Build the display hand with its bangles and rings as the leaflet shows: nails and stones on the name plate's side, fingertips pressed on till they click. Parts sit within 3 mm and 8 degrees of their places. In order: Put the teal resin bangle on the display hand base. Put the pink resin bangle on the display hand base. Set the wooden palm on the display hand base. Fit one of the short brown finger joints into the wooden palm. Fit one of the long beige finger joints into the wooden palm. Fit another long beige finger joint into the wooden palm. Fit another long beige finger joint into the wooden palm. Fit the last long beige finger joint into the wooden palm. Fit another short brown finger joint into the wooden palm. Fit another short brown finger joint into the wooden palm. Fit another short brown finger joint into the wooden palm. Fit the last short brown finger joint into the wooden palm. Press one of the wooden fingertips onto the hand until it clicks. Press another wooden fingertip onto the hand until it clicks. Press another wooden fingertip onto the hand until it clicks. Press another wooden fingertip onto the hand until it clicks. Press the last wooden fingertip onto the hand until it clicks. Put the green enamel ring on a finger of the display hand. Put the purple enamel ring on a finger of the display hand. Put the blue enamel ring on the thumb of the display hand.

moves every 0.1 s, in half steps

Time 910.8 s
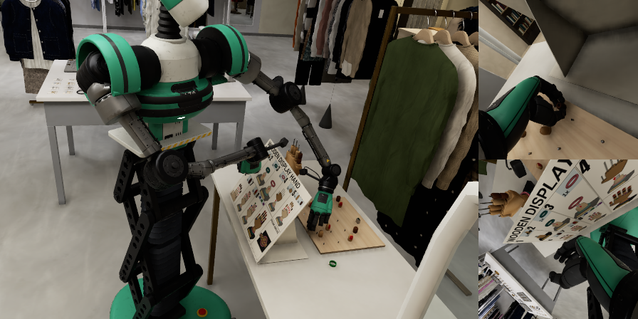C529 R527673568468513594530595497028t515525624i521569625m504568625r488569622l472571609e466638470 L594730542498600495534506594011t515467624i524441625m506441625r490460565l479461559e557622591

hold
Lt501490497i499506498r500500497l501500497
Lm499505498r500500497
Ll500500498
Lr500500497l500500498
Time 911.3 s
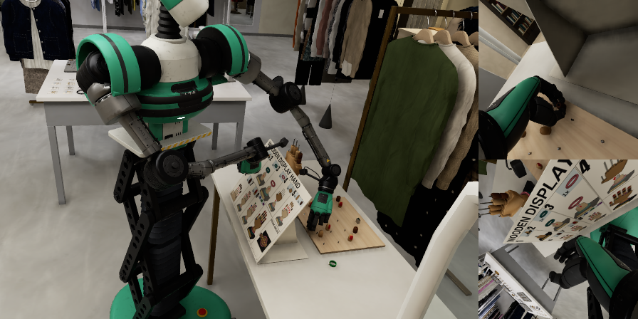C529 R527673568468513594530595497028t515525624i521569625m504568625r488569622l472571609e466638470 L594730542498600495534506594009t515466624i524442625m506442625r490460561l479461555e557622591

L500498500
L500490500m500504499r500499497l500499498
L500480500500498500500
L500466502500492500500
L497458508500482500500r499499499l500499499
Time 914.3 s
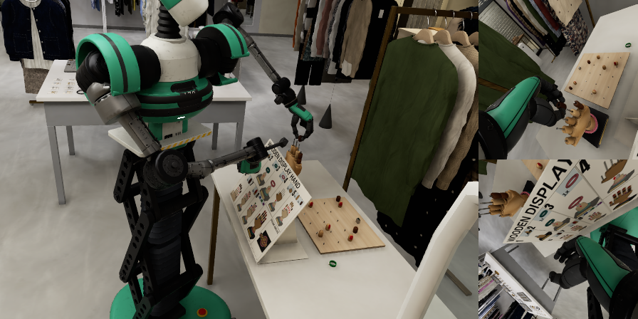C529 R526673568468513594530595497028t515525624i521569625m504568625r488569622l472571609e466637470 L581669609505600497406506535009t515466624i524442625m506442625r490458556l478458551e498567642

Le498510502
L500500500e500502500
L500498500e500500500
Le502498500
Le502500500
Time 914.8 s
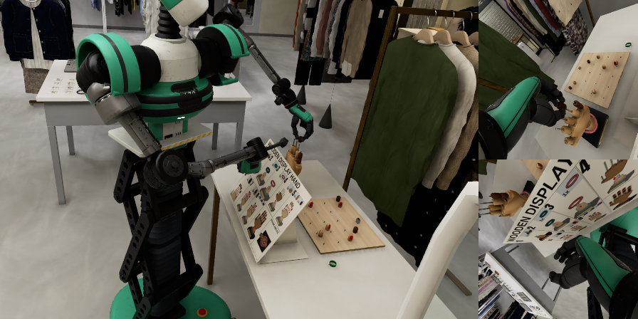C529 R526673568468513594530595497028t515525624i521569625m504568625r488569622l472571609e466637470 L582669609505600497406506535009t515466624i524442625m506442625r490458556l478458551e497568642

Le500500500
Le500502500
Lt500491497r500499500e500500500
Le500500500
Le500500500
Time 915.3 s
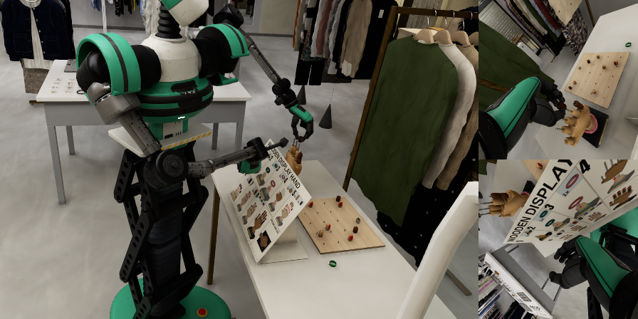C529 R527673568468513594530595497028t515525624i521569625m504568625r488569622l472571609e466637470 L582669609505600497406506535009t514466624i524442625m506442625r490457556l478458551e498568642

L500504500500500502500
L502510504500500504500
L504516504500500504500
L502516502
L500514500
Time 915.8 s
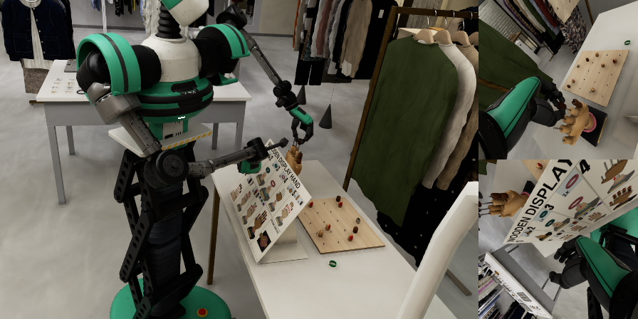C529 R527673568468513594530595497028t515525624i521569625m504568625r488569622l472571609e466637470 L582672609503600497406504535009t514466624i524442625m506442625r490457556l478458551e501568642

L500512500
L500510500
hold
hold
hold
L498518498
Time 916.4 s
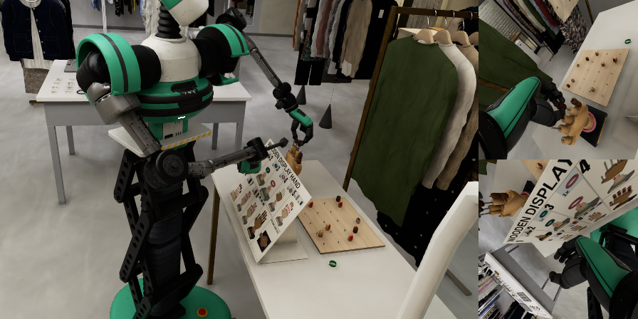C529 R527673568468513594530595497028t515525624i521569625m504568625r488569622l472571609e466637470 L582674610503600497406504535009t514466624i524442625m506442625r490457556l478458551e500570643

L498534498
L500538498
L500526500
L500514500
hold
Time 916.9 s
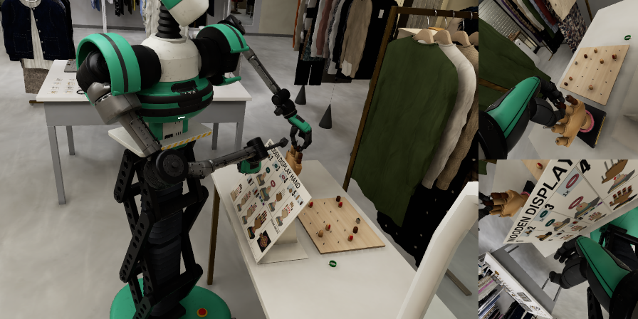C529 R527673568468513594530595497028t515525624i521569625m504568625r488569622l472571609e466637470 L582681609503600497406504535009t514466624i524442625m506442625r490457556l478458551e500578644

hold
hold
L500502500500500502500
hold
hold
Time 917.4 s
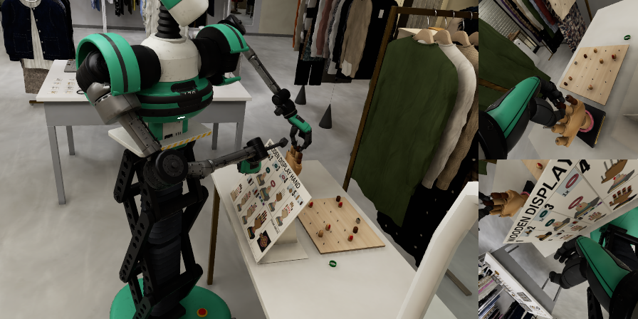C529 R526673568468513594530595497028t515525624i521569625m504568625r488569622l472571609e466637470 L582681609503600497406503535009t514466624i524442625m506442625r490457556l478458551e501577644

hold
Lt501495499i499503499m500502499
L500500502t500499500i500500501m500501500
Lt500501500i500499500m500499500
Lt500501500i500498500m500498500
Lt500502500i500498499m500497500
Lt500503500i500497500m500497500
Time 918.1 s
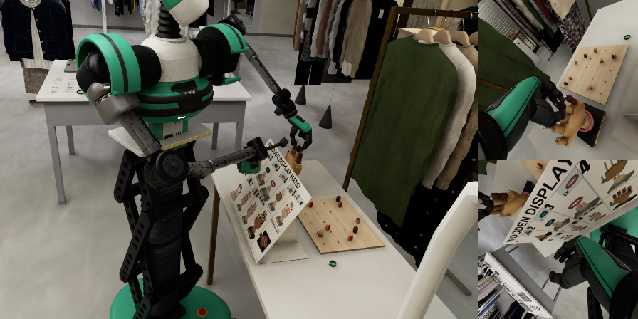C529 R527673568468513594530595497028t515525624i521569625m504568625r488569622l472571609e466637470 L582681609502600497406503535014t514469624i524440625m506440625r490457556l478458551e501577644

Li500497500m500497500
Li500496500m500496500r500500503l500501501
Lt501500500r500502506l501502505
Lt501500500i500498500r500501504l500502504
Lr500503504l501502506
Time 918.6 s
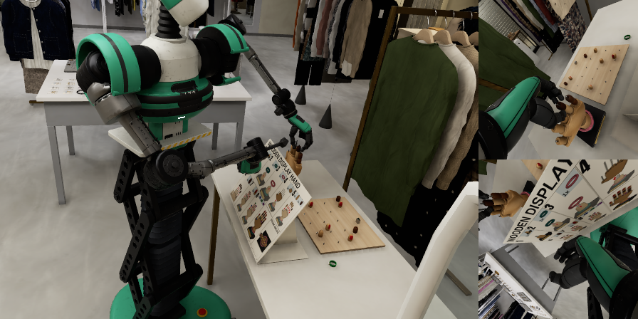C529 R527673568468513594530595497028t515525624i521569625m504568625r488569622l472571609e466637470 L582681609502600497406503535020t514471624i524436625m506435625r490458561l478460555e501577644

Lr500502504
L500498500l501500504
Lr500500502l500500502
L500486498r500499502
L500468500t500501500
